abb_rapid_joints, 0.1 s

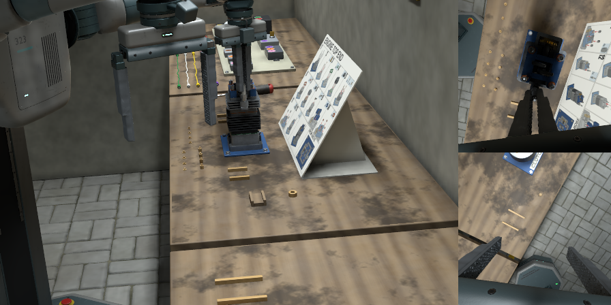R joints 116 36 -107 52 -72 102 -124, 732 -404 348, 0 0 -100, -64 -77 0, 128. L joints 95 59 -84 118 -83 98 23, 520 323 191, 0 0 -100, 59 81 0, 9. Torso joints 660. Base. Camera 1329 -1380 734, -42 83 -36, 90 43 -6
T_ROB_R: MoveAbsJ [116.3,35.6,-106.6,52.4,-72.5,102.0,-124.3], vmax, fine, tool0;
T_ROB_R: g_MoveTo 128.0;
T_ROB_L: MoveAbsJ [95.4,59.2,-84.3,117.6,-82.9,97.9,22.7], vmax, fine, tool0;
T_ROB_L: g_MoveTo 9.4;
Set_torso [660.2];
Set_base [0.0,0.0,0.0];

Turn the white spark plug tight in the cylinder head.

T_ROB_L: MoveAbsJ [94.9,59.2,-83.5,117.7,-83.0,98.3,-13.4], vmax, fine, tool0;
T_ROB_L: g_MoveTo 0.0;
Set_base [0.1,0.0,0.0];
